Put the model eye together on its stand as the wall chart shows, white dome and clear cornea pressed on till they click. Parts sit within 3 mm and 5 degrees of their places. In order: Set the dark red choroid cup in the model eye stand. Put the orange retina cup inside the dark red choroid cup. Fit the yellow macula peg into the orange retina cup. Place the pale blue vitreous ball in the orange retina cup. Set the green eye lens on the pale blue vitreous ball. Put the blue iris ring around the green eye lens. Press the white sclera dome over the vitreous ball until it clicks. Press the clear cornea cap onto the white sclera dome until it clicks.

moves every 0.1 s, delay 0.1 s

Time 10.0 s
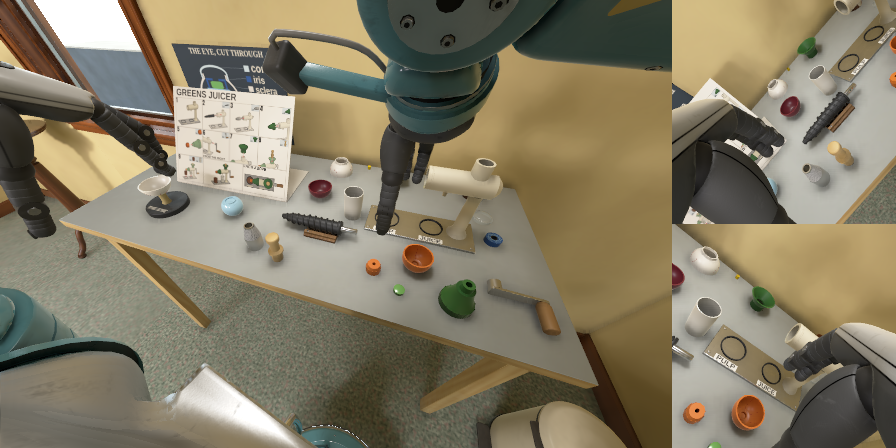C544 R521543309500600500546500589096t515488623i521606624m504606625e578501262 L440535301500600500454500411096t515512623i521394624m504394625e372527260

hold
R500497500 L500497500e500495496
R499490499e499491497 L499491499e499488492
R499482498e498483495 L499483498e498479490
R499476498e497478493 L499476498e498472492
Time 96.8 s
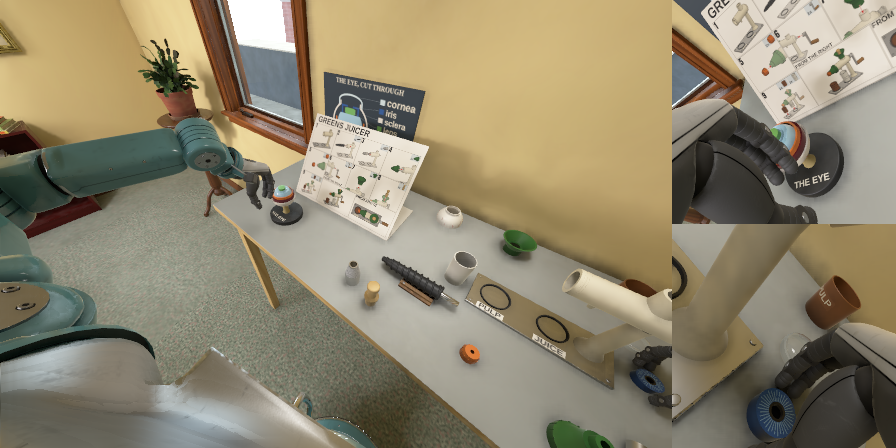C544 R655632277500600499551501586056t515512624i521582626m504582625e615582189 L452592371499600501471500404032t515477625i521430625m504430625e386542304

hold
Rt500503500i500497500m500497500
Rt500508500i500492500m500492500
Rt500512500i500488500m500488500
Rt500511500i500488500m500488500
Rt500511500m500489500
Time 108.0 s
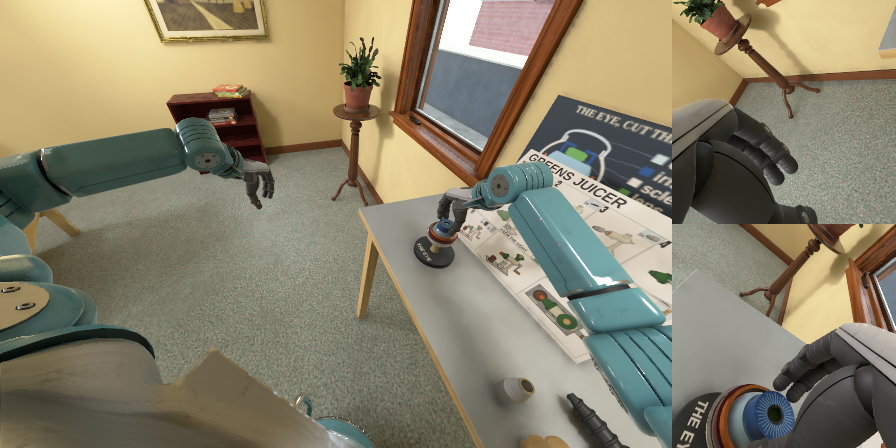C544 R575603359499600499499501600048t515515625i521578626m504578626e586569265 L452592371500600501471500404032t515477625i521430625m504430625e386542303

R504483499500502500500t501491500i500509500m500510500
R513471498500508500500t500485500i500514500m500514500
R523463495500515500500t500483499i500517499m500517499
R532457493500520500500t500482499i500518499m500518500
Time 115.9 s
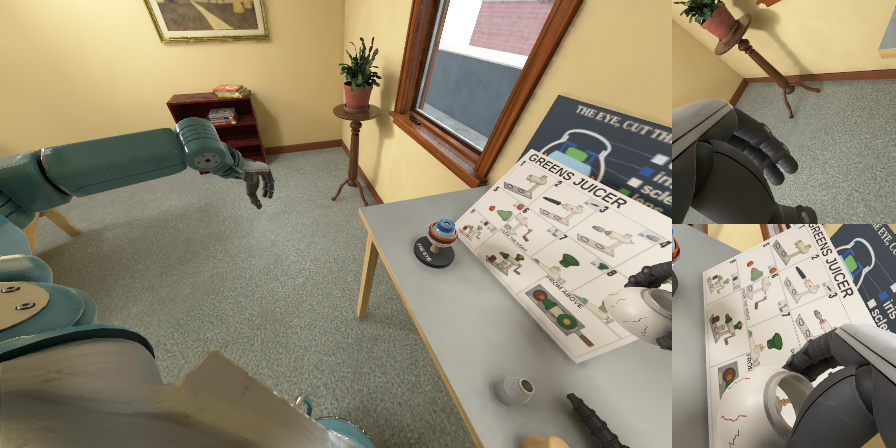C544 R616580291500600499539500592074t515503625i521592625m504592625e624568208 L452592371499600501471500404032t515477625i521430625m504430625e386542303

R467502557501489500500
R468505557501490500500
R469507557501490500500
R469509557501490500500
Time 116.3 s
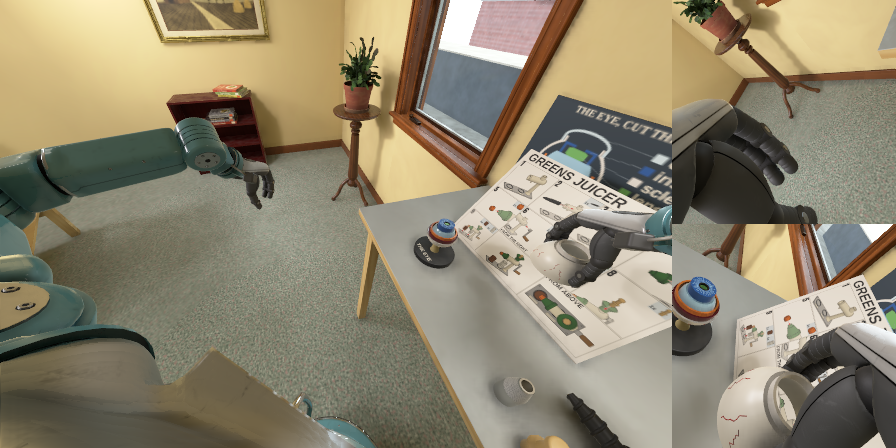C544 R601581315500600500523500597074t515503625i521592625m504592625e617570233 L452592371499600501471500404032t515477625i521430625m504430625e386542303

R469511556501491500500
R468514556501492500500
R468515554501492501500
R470515549502492501500
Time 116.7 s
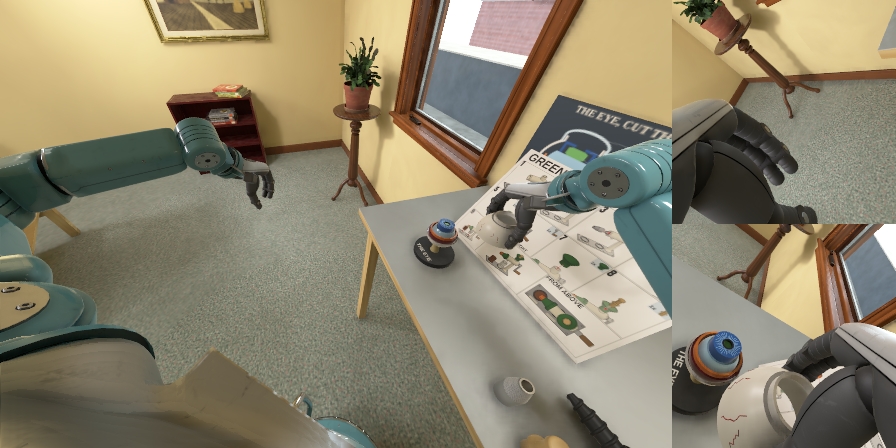C544 R588586339501600499510501600074t515503625i521592625m504592625e604568253 L452592371499600501471500404032t515477625i521430625m504430625e386542303

R474514541502493500500
R482511529501495500500
R489508519
R496504509
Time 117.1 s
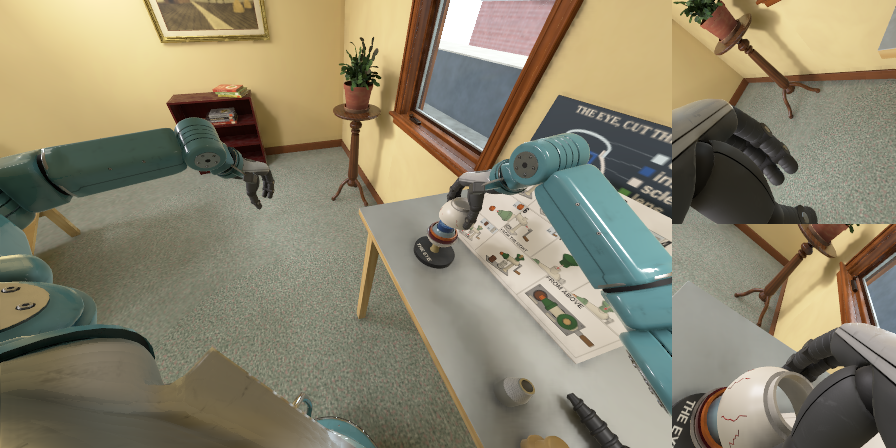C544 R576591356501600499499501600074t515503625i521592625m504592625e591564265 L452592371500600501471500404032t515477625i521430625m504430625e386542303

R500502502501500501500
hold
R501500500501500500500
R500500500
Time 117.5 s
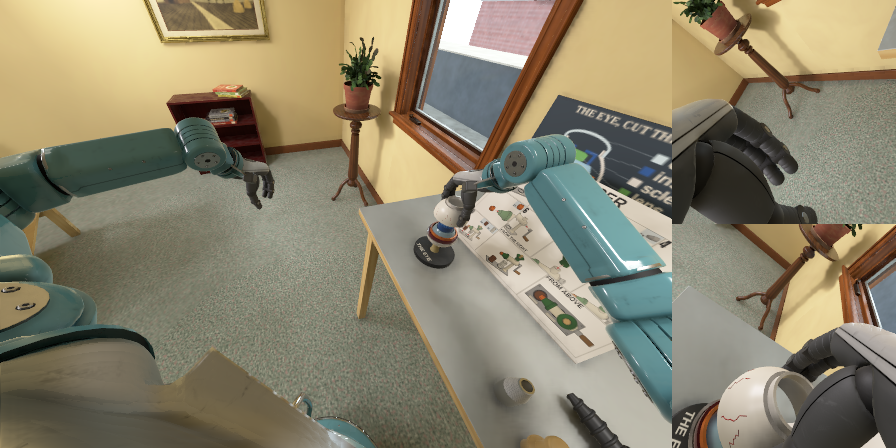C544 R575592359500600500498500600074t515503625i521592625m504592625e589563266 L452592371500600501471500404032t515477625i521430625m504430625e386542303

hold
R500502500
R501506500
R500512500499500500500
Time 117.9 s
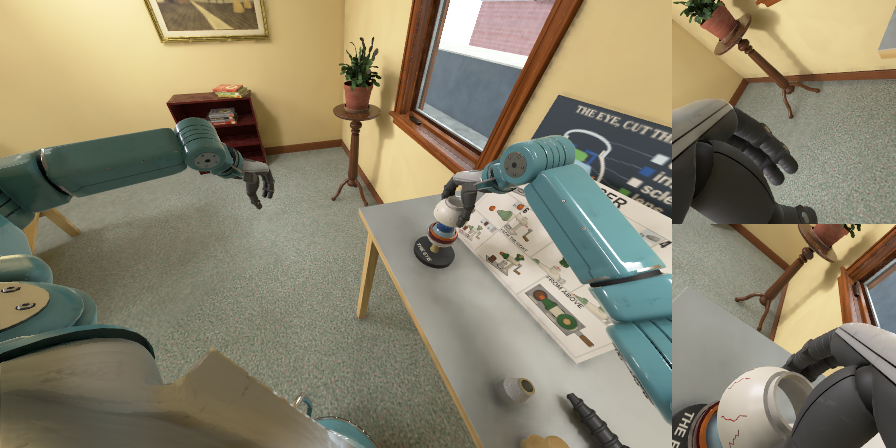C544 R575592359500600501498499600074t515503625i521592625m504592625e589563266 L452592371500600501471500404032t515477625i521430625m504430625e386542303

R500521500
R500527501
R500528500
R500524500
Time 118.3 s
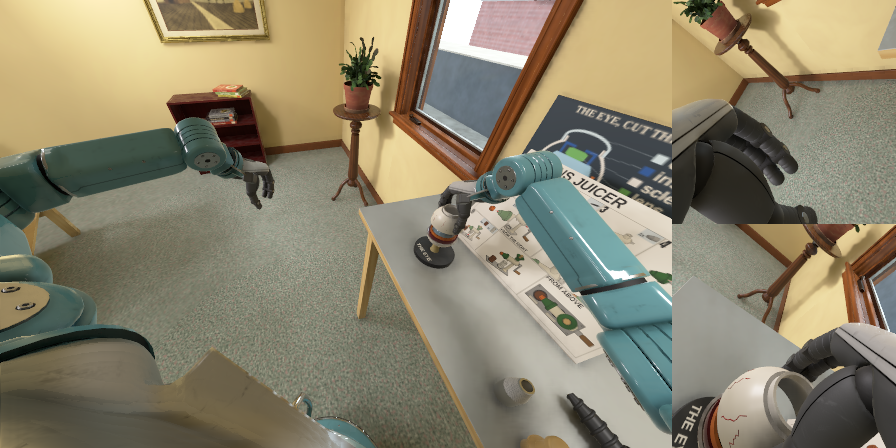C544 R575600359500600500498500600074t515503625i521592625m504592625e588567265 L452592371500600501471500404032t515477625i521430625m504430625e386542303

R500517500
R500510500
R500505500
hold
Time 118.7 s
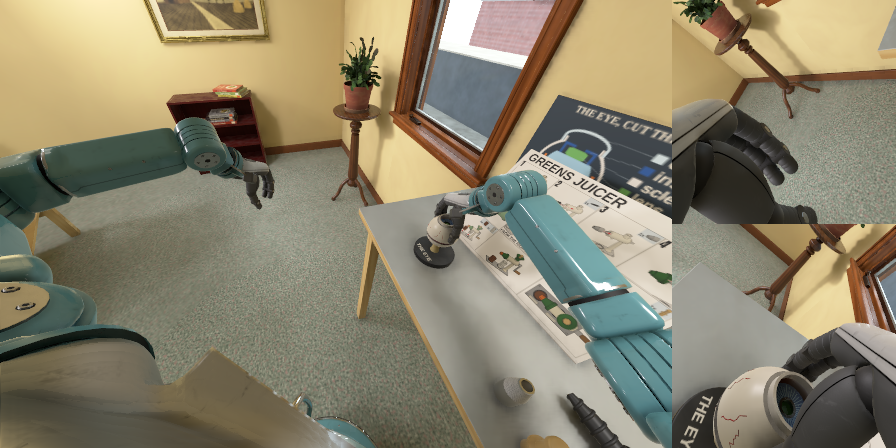C544 R575608359500600500498500600074t515503625i521592625m504592625e587570264 L452592371500600501471500404032t515477625i521430625m504430625e386542303

hold
R500500500
R500503500t502542494i499470498m501488499
R500506500t502544493i499469497m501487499
R500507500i499468497
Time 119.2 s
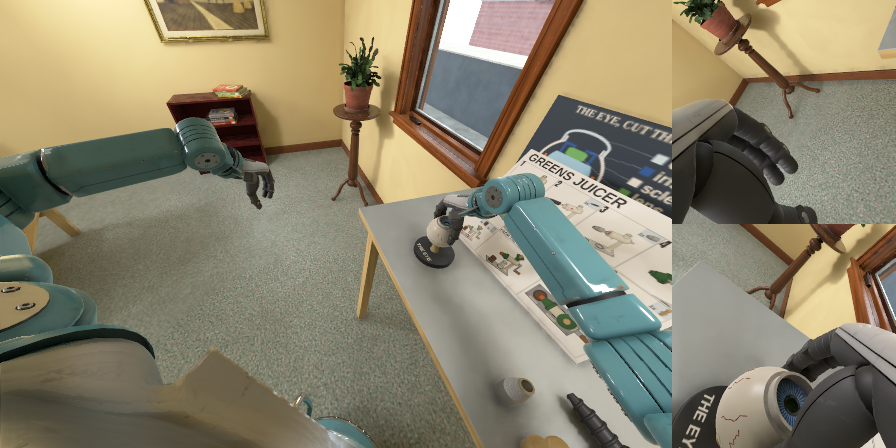C544 R575609359500600500498500600074t515503625i521592625m504591625e587571264 L452592371500600501471500404032t515477625i521430625m504430625e386542303

R500510500t503545492
R500513500
R501516499
R501519499
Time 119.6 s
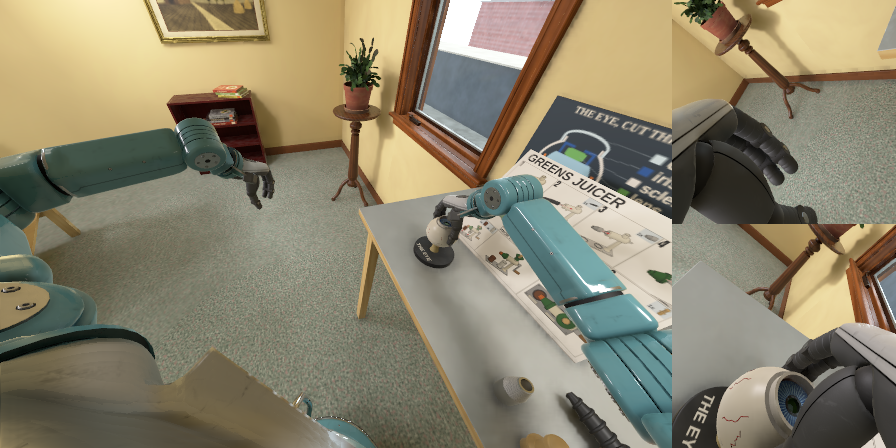C544 R575609360500600501498499600074t514503624i521591625m504591625e586571265 L452592371500600501471501404032t515477625i521430625m504430625e386542304

R501521499
R501524499
R501525499
R501525499
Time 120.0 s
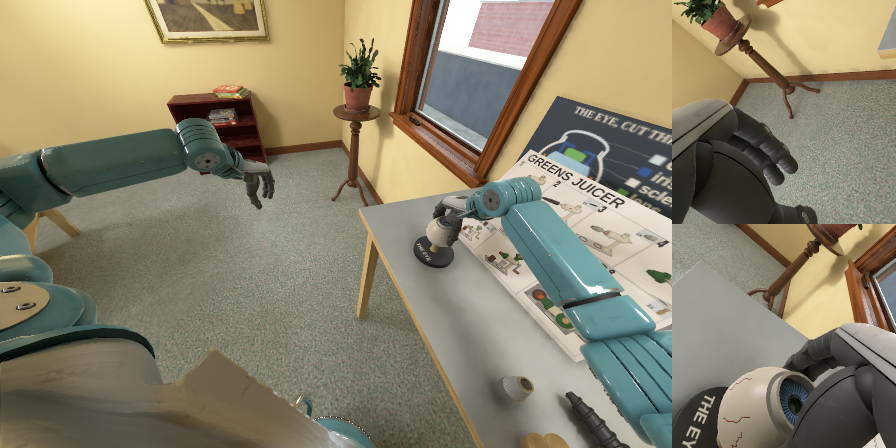C543 R575610360500600502498498600074t513501624i521590625m504590625e586571265 L452592371500600501471501404032t515477625i521430625m504430625e386543304

hold
hold
R501520498
R501516498
R501510498
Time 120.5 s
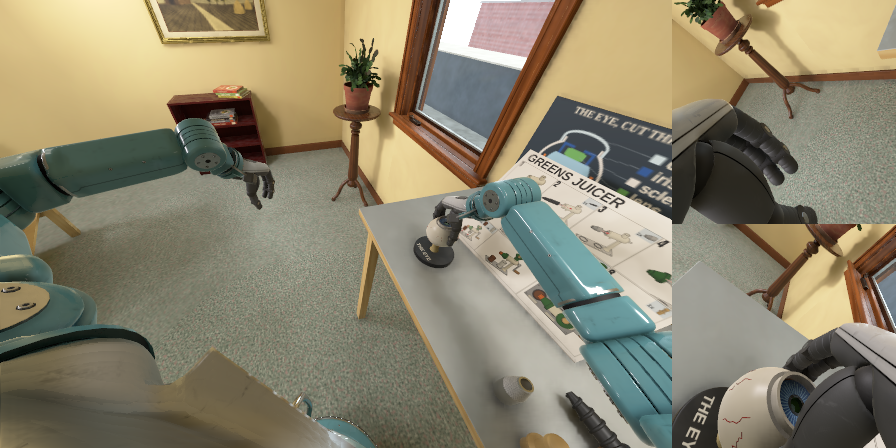C544 R575610360500600502498498600074t513501624i521590625m504590625e586571265 L452592371500600501471501404032t515477625i521430625m504430625e386542304

R501505498
R501501499
R500498499498500500500e502494501
R500497499
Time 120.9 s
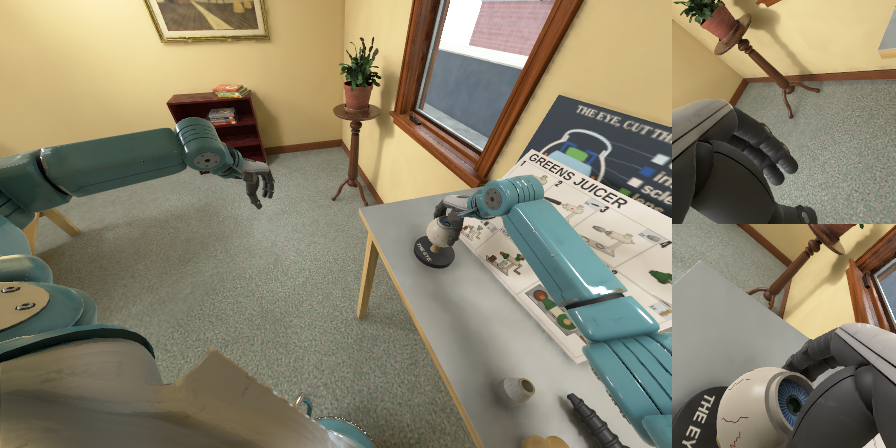C544 R575609359500600501498499600074t514502624i521590625m504591625e587571264 L452592371500600501471500404032t515477625i521430625m504430625e386542303

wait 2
Rt501523499i499484500m500493500
Rt500499500i500499500m500499500
Ri500501500m500501500
Rt500499500i500501500m500501500
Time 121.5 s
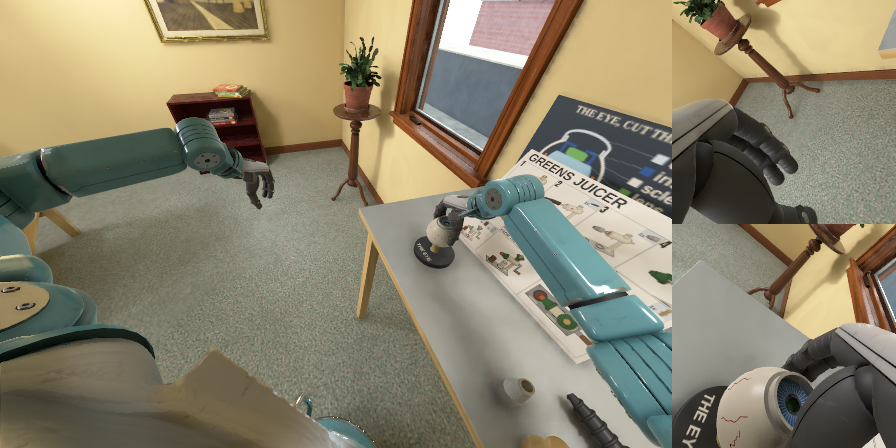C544 R575609359500600501498499600075t514502624i522592625m504592625e587570264 L452592371500600501471500404032t515477625i521430625m504430625e386542303

Rt500499500i500502500m500502500
Rt500498500i500502500m500503500
Rt501492500i500508500m500509500
R500501500m500507500
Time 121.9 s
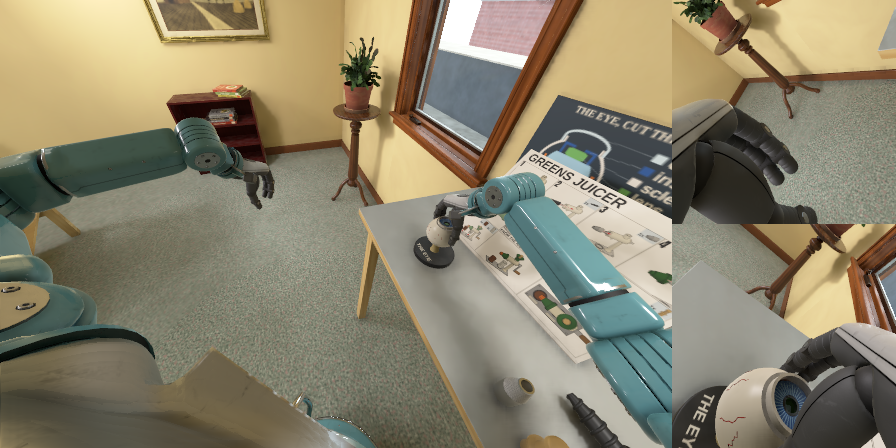C544 R575609359500600500498500600080t514499624i522594625m504594625e587570264 L452592371500600501471500404032t515477625i521430625m504430625e386542303

Rt501495500i499504500
hold
hold
hold
R500493500t500505500i500494500m500495500
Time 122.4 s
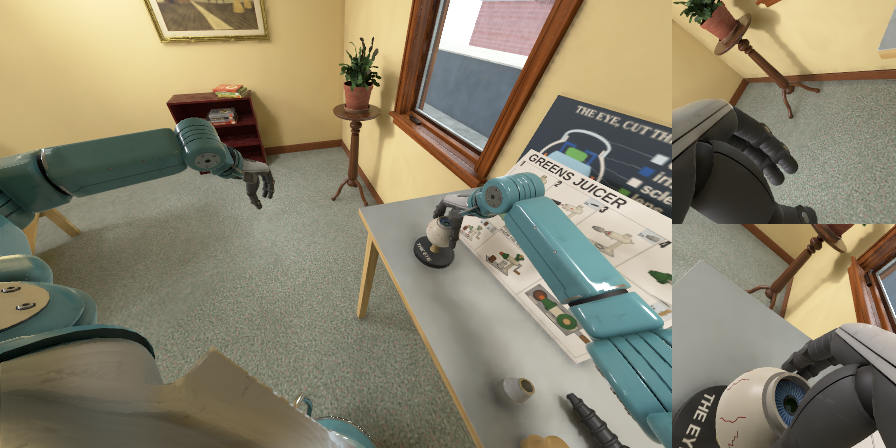C544 R575609359500600500498500600094t515492624i521601625m504601625e587570264 L452592371500600501471500404032t515477625i521430625m504430625e386542303

R500484500t500510500i500489500m500489500
R501470499t500511500i500490500
R503458498t501511501i500494501m500496500
R508448494500498500500t500499500i500499500m500499500
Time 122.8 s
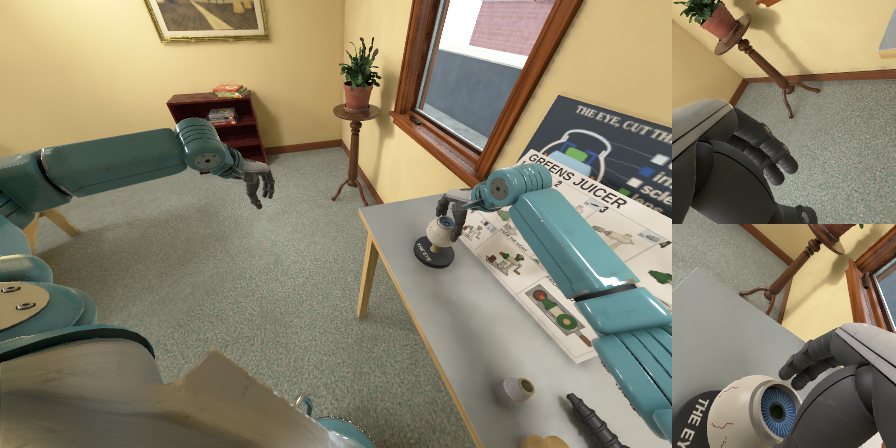C544 R575602359500600500498500600076t515501625i521591625m504592625e588567265 L452592371500600501471500404032t515477625i521430625m504430625e386542303

R515443489500496500500t500502500i500499500m500499500
R519442486500495500500t501520498i500487499m500492499
R519443486500494500500t500499500i500500499m500498500
R517448487t500504500i500497500m500498500
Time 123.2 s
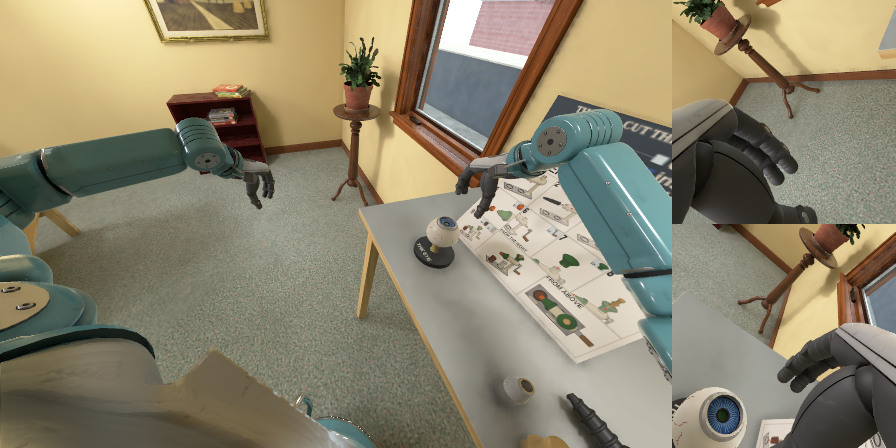C544 R581579355500600500494500600065t515508625i521587626m504589625e594558265 L452592371500600501471500404032t515477625i521430625m504430625e386542303

R515455488499498500500t499490500i500507500m500503501
R511468490t500495499m500502500
R507480494
R503491497
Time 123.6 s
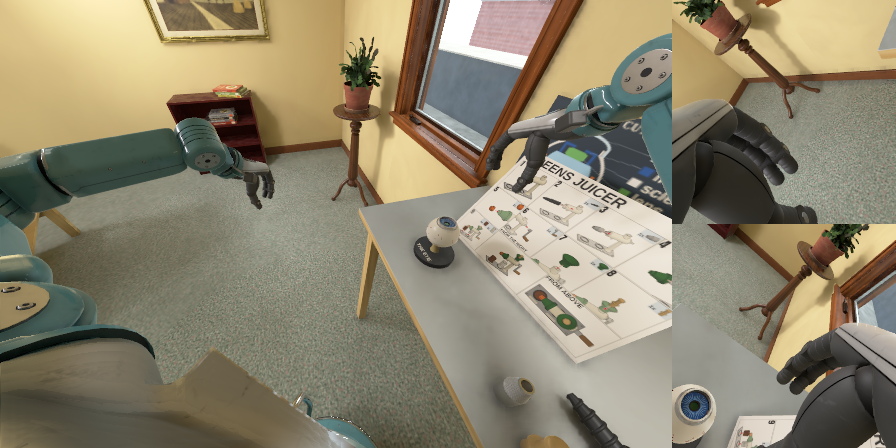C544 R587560350500600500490500599067t515507625i521588626m504589626e597547265 L452592371500600501471500404032t515477625i521430625m504430625e386542303

hold
R500500500
hold
B500499499
B499496494
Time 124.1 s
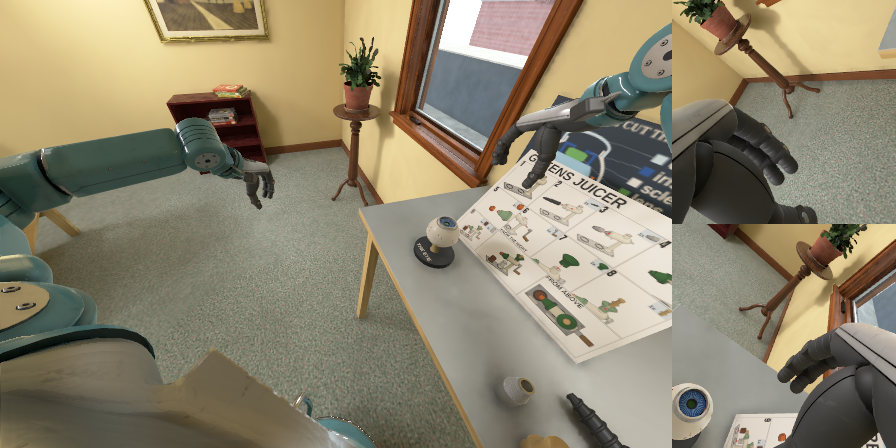C544 R588557349500600499490501599070t515504624i521589625m504589625e598546265 L452592371500600501471500404032t515477625i521430625m504430625e386542303

B498490484
B496483473
B494476462
B492469453
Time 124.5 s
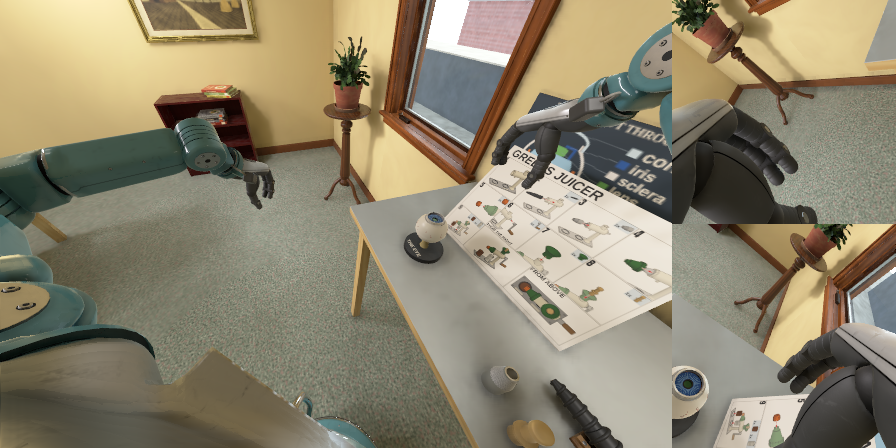C544 R588557349501600499490501599070t515504624i521589625m504589625e598546264 L452593371500600500471500404032t515477625i521430625m504430625e387542303

B491464444
B489460437
B488456431
B487454427
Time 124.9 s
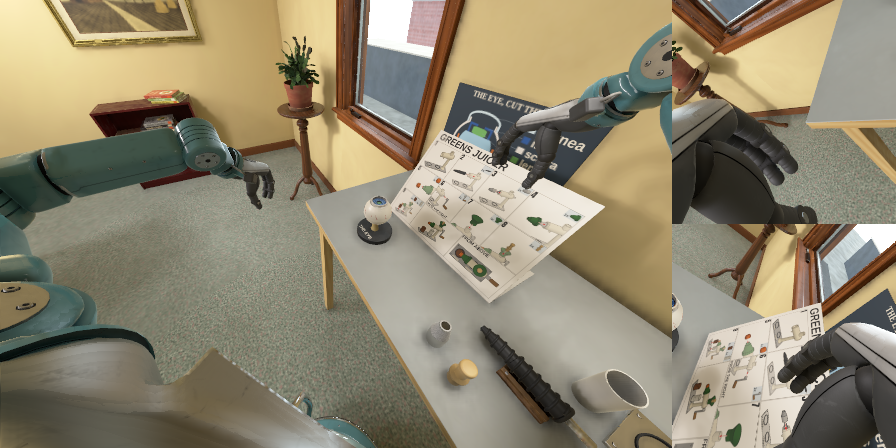C544 R588557349500600499490501599070t515504624i521589625m504589625e598546264 L452593371500600500471500404032t515477625i521430625m504430625e386542303

B486453424
B486452423
B487452425
B487454428
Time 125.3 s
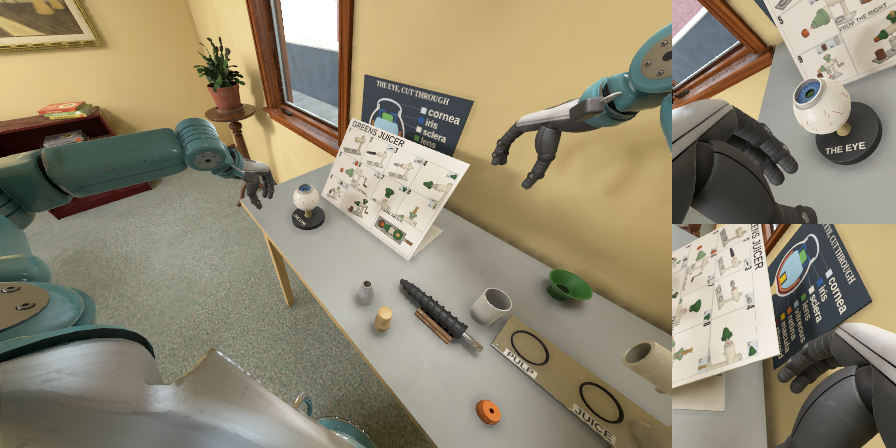C544 R588557349500600499490501599070t515504624i521589625m504589625e598546265 L452592371500600500471500404032t515477625i521430625m504430625e386542303

B488457432
B489461437
B491465444
B492471453
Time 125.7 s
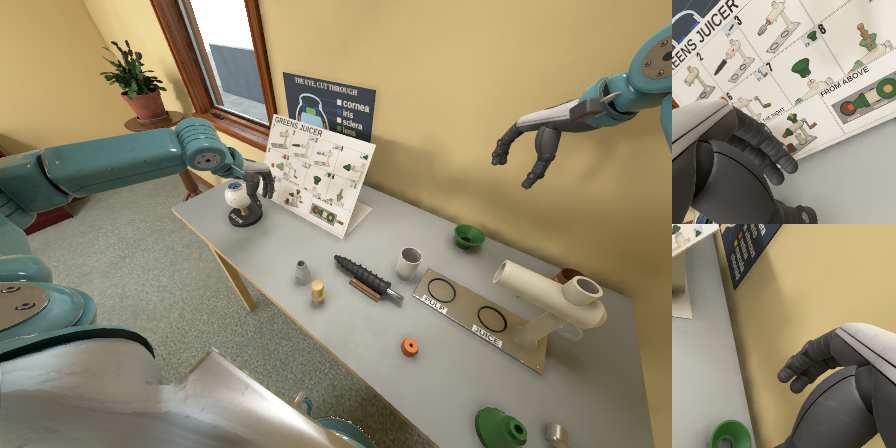C544 R588557349500600500490500599070t515504624i521589625m504589625e597546265 L452592371499600500471500404032t515477625i521430625m504430625e386542304

B494477463
B496483474
B498490485
hold
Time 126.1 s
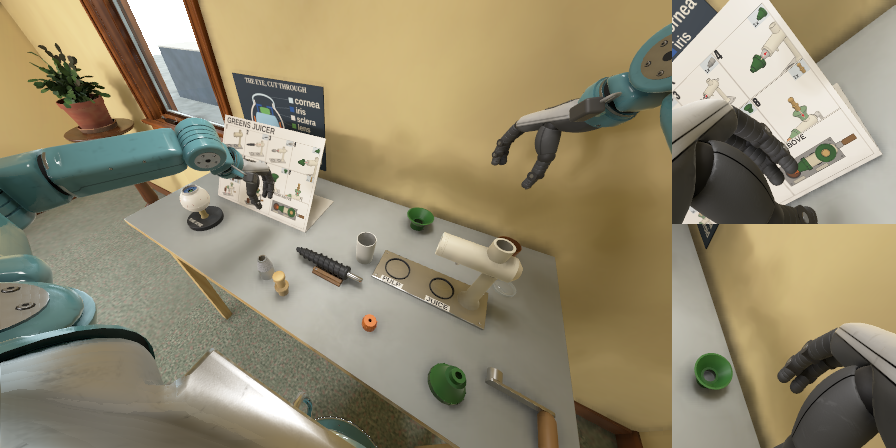C544 R588557349500600500490500599070t515504624i521589625m504589625e597546265 L452592371499600501471500404032t515477625i521430625m504430625e386543304

hold
R502506500 B500500500
R509514497
R517526494500499500500
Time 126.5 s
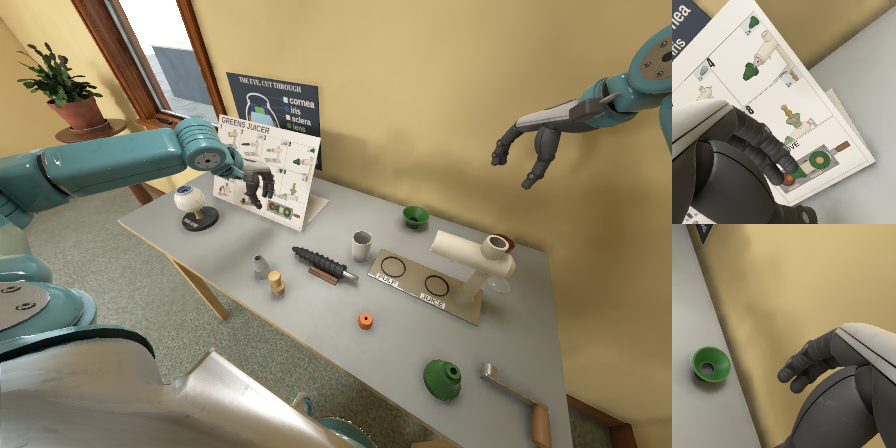C544 R588558349500600499490501599070t515504624i521589625m504589625e598547264 L452593371500600500471500404032t515477625i521430625m504430625e387542303

R521535493500497500500
R523545490500494500500
R525551486501490500500
R525555482501489500500
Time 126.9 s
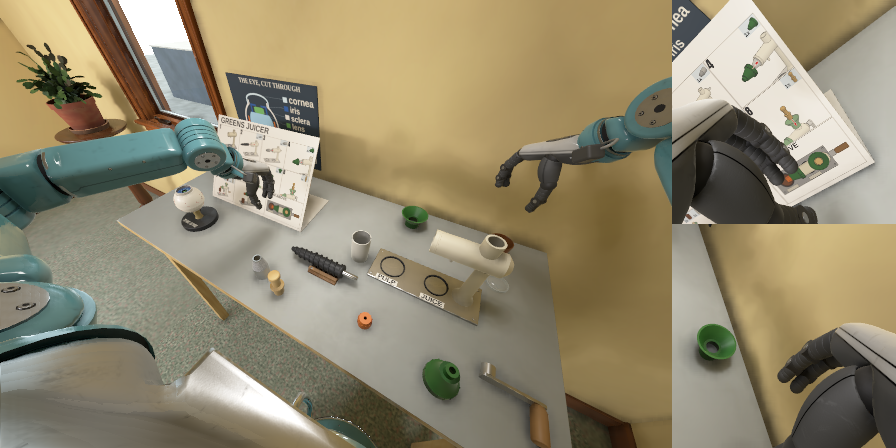C544 R596572346500600499485501599070t515504624i521589625m504589625e603556259 L452592371500600500471500404032t515477625i521430625m504430625e386542303

R522555480500491501500
R518556479
R516555479
R513550481500501500500
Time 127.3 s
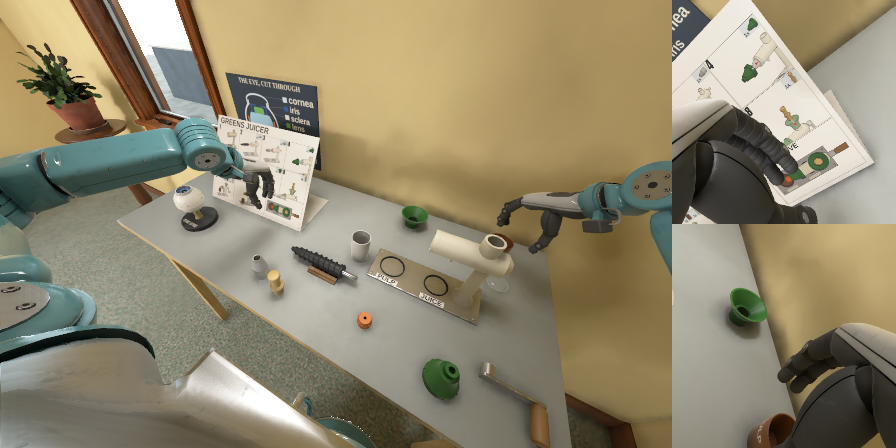C544 R605596338500600500473500596070t515504624i521589625m504589625e607569248 L452592371500600501471500404032t515477625i521430625m504430625e386542303

R510543483500502500500
R507532487
R504521492500501500500
R502510497
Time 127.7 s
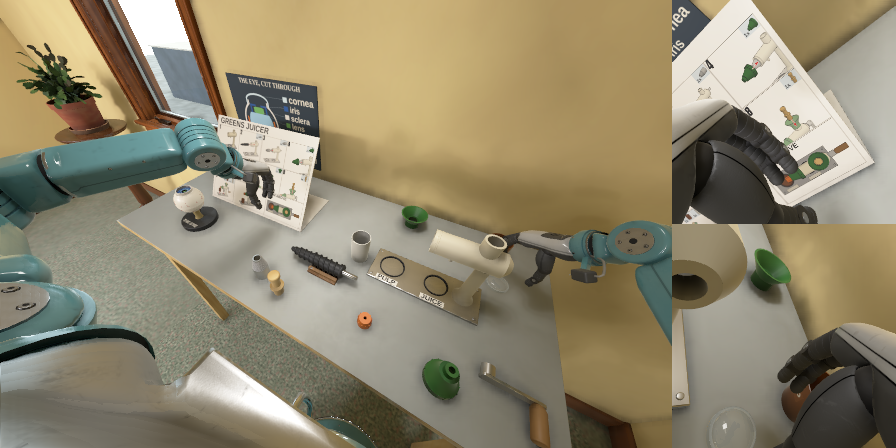C544 R610614331500600500475500597070t515504624i521589625m504589625e608579239 L452592371500600501471500404032t515477625i521430625m504430625e386542303

R501503499
hold
hold
R499507502
R498515504
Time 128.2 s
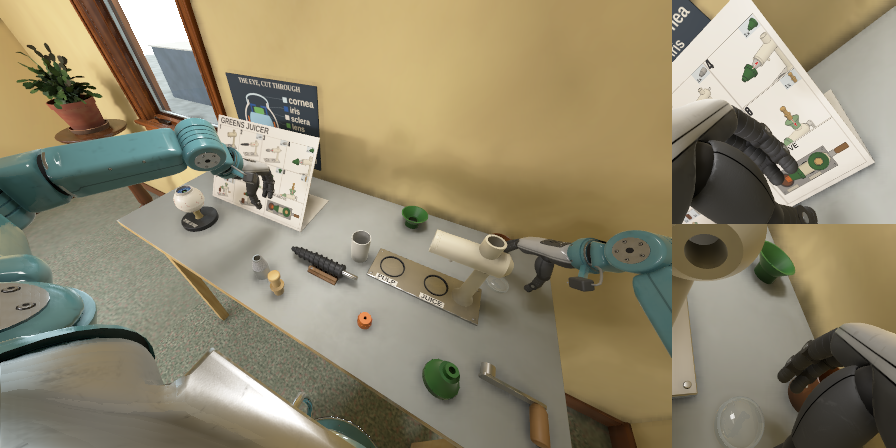C544 R611617330500600500475500597070t515504624i521589625m504589625e608580238 L452592371500600501471500404032t515477625i521430625m504430625e386542303

R497525506
R498531506500500499500
R499529504
R500520501
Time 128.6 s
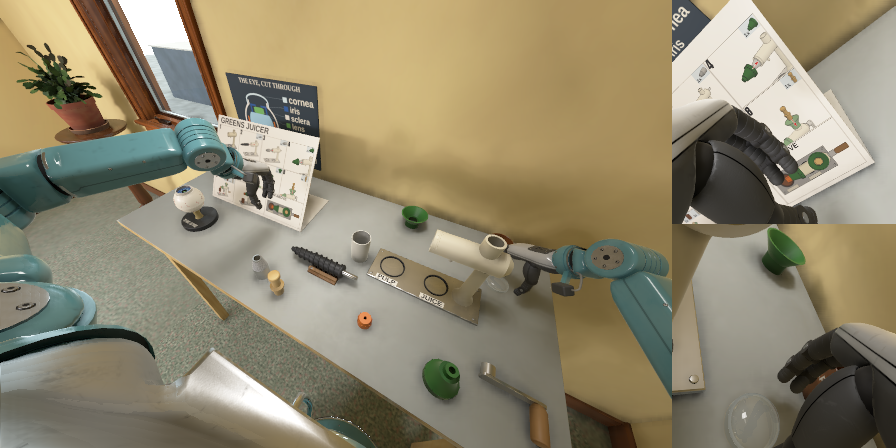C544 R610626332500600500475500597070t515504624i521589625m504589625e605582239 L452592371500600501471500404032t515477625i521430625m504430625e386542303

R500510500
hold
R500500500
hold
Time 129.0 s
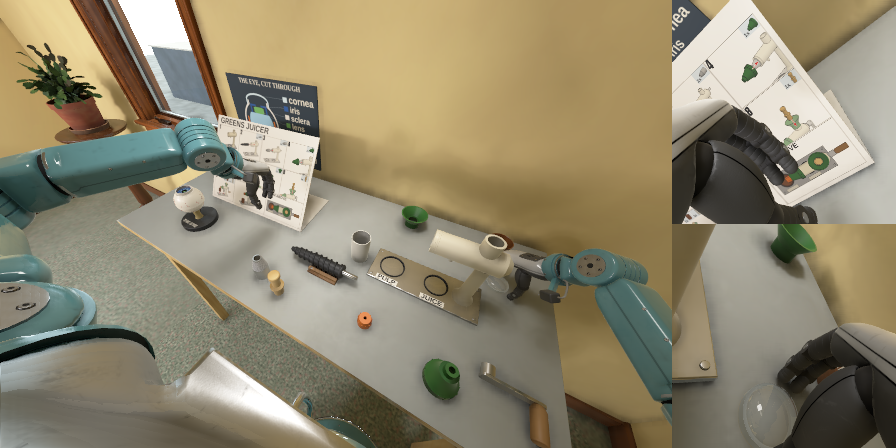C544 R610632332501600500475500597070t515504624i521589625m504589625e603584240 L452592371500600501471500404032t515477625i521430625m504430625e386542303

Rt500504500i500497500m500497500
Rt500509500i500492500m500492500
Rt500513500i500488500m500488500
Rt500512500i500488500m500488500
Rt500511500i500488500m500488500
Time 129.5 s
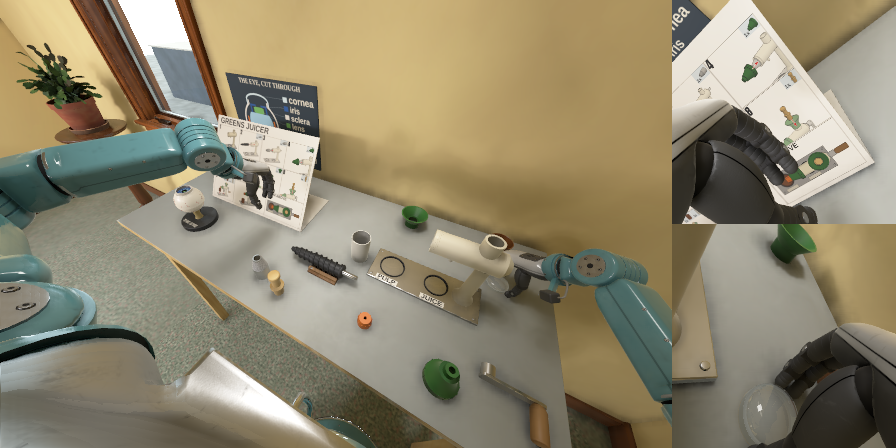C544 R610632332501600500475500597052t515514624i521580626m504580625e604584240 L452592371500600501471500404032t515477625i521430625m504430625e386542303

Rt501500500i500499500m500501500
Rt500504499i500498499
Ri500499499
Rt500507499i500496499m500498499
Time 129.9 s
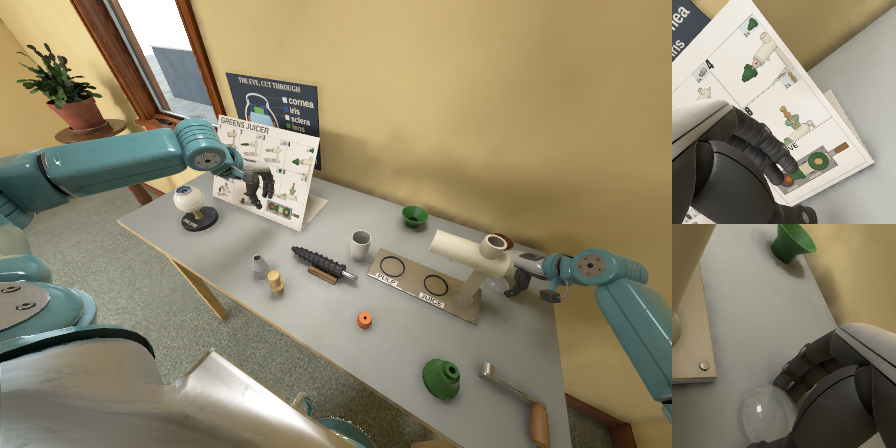C544 R610632332501600500475500597050t515514624i521579625m504579626e604584240 L452592371500600501471500404032t515477625i521430625m504430625e386542303

Ri500495500
hold
hold
R500492500
R501482500500499500500
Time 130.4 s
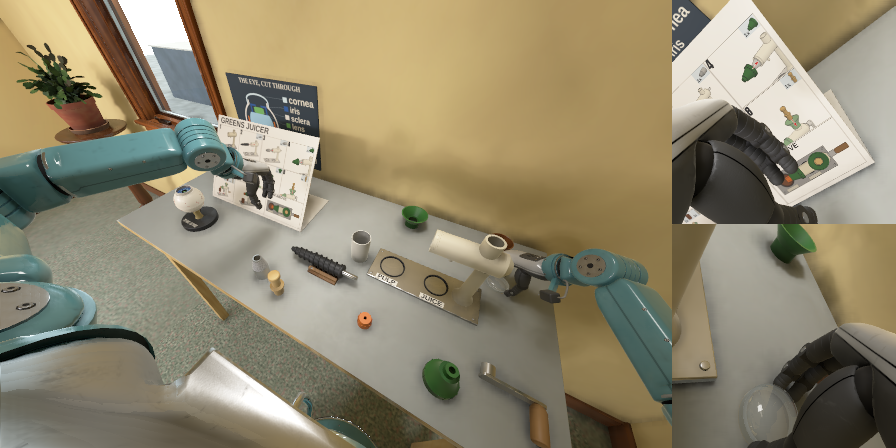C544 R610632332501600500475500597049t515515624i521579626m504578625e604584240 L452592371500600501471500404032t515477625i521430625m504430625e386542303

R504468503500493500500
R505456506500488500500
R503447509500487500500
R498444512500489500500
